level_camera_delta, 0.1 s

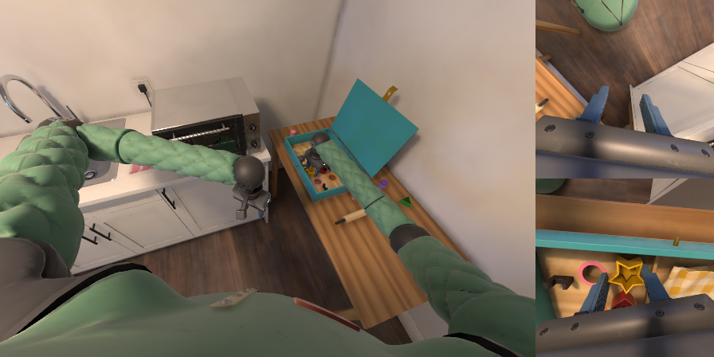R 233 813 657, 0 100 0, -59 0 81, 49. L -49 609 318, 0 100 0, -89 0 47, 50. Base. Camera 872, 0 80 60, 100 0 0

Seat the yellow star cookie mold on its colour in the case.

R501506500500500499490 L500500500500500500500 B500500500
